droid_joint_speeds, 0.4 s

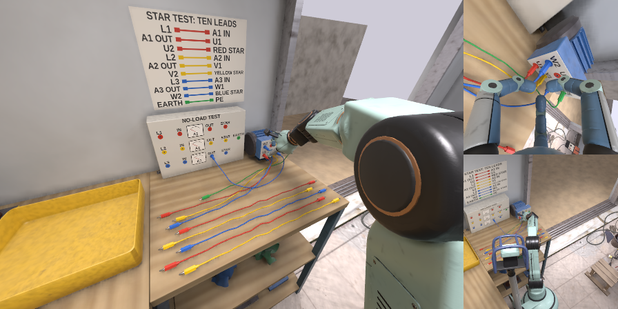R joints 34 3 95 48 33 6, 580 -249 976, 73 -9 -68, 22 -90 36, 20, tips 0 -17 133, 16 9 133, -15 9 133. Torso joints 40. Base. Head -24 30. Camera 100 173 1307, 79 -35 -51, -41 -91 0

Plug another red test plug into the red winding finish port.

[-0.20, -0.17, 0.20, -1.95, -0.30, 2.63, 0.86, 0.000, 0.000, 0.000, 0.000, 0.000, 0.000, 0.000, 0.000, 0.000, 0.000, 0.000, 0.000, 0.000, 0.00, 0.00]
